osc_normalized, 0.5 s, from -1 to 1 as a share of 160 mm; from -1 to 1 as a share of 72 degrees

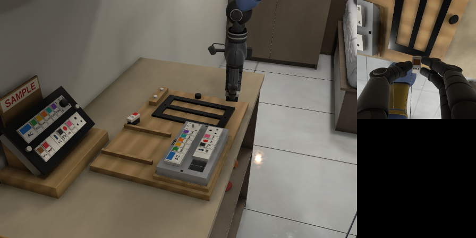R 611 -214 123, 0 -2 -100, 2 -100 2, 18, tips 0 -21 176, 15 20 178, -15 19 177. Base. Camera 587 876 697, 16 -83 -54, -98 -18 -1

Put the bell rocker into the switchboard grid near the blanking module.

[0.147, 0.728, 0.005, -0.003, -0.001, -0.050, 0.96, 0.000, 0.000, 0.000, 0.000, 0.000, 0.000, 0.000, 0.000, 0.000, 0.000, 0.000, 0.000]
